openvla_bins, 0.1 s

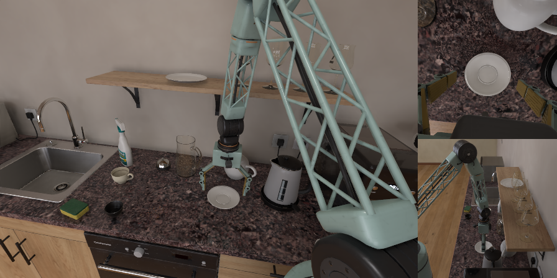R 70 246 960, -4 89 46, 99 10 -11, 176. Base. Camera 714, 5 -89 -46

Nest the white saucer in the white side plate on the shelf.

128 133 131 128 128 128 255 128 128 128
